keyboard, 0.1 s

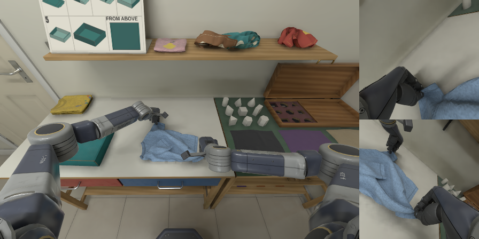R 105 583 346, 0 99 10, 0 -10 99, 0, tips 14 40 124, 19 50 125, 4 48 126, -13 47 122, -27 49 109. L -135 617 574, 1 100 5, -17 5 -98, 0, tips 13 -40 124, 21 -47 125, 2 -49 126, -12 -47 122, -27 -49 110. Base. Head 0 46. Camera 1445, 0 72 69, 100 0 0

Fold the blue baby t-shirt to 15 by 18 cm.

R> d2 f4 w6
